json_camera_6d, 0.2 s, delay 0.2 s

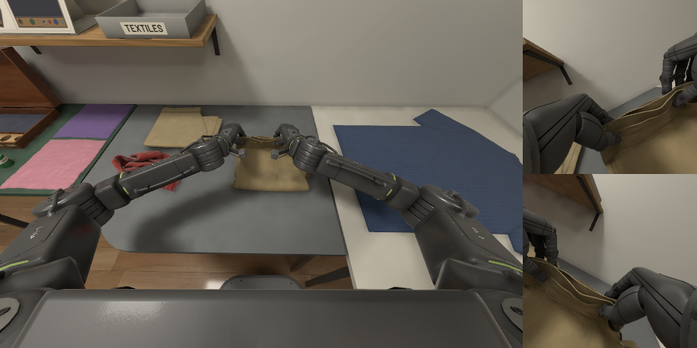R 53 -122 615, -33 12 94, 1 -99 13, 1, tips 15 29 105, 19 42 106, 7 43 105, -9 35 101, -23 40 92. L -62 -123 617, 35 13 93, -1 99 -13, 1, tips 13 -28 105, 18 -43 106, 4 -42 105, -10 -35 101, -23 -73 92. Base. Head 0 54. Camera 535, 0 -58 -81
{"right": {"position": [0.053, -0.122, 0.615], "rotation": [-0.943, -0.055, -0.327, 0.012, -0.991, 0.131], "gripper": 0.001, "thumb": [0.015, 0.029, 0.105], "index": [0.019, 0.042, 0.106], "middle": [0.007, 0.043, 0.105], "ring": [-0.009, 0.035, 0.101], "little": [-0.023, 0.040, 0.092]}, "left": {"position": [-0.062, -0.123, 0.617], "rotation": [0.936, -0.037, -0.349, -0.010, 0.991, -0.132], "gripper": 0.001, "thumb": [0.013, -0.028, 0.105], "index": [0.018, -0.043, 0.106], "middle": [0.004, -0.042, 0.105], "ring": [-0.010, -0.035, 0.101], "little": [-0.023, -0.073, 0.092]}, "base": [0.000, 0.000, 0.000], "head": [0.002, 0.950]}

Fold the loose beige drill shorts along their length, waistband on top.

{"right": {"position": [0.053, -0.133, 0.648], "rotation": [-0.941, -0.113, -0.319, 0.016, -0.957, 0.291], "gripper": 0.000, "thumb": [0.018, 0.064, 0.086], "index": [0.015, 0.022, 0.095], "middle": [0.004, 0.032, 0.099], "ring": [-0.010, 0.034, 0.099], "little": [-0.023, 0.040, 0.092]}, "left": {"position": [-0.063, -0.135, 0.649], "rotation": [0.937, -0.093, -0.338, -0.010, 0.957, -0.291], "gripper": 0.000, "thumb": [0.018, -0.066, 0.084], "index": [0.015, -0.021, 0.094], "middle": [0.004, -0.032, 0.099], "ring": [-0.010, -0.034, 0.100], "little": [-0.023, -0.073, 0.093]}, "base": [0.000, 0.000, 0.000], "head": [0.001, 0.950]}
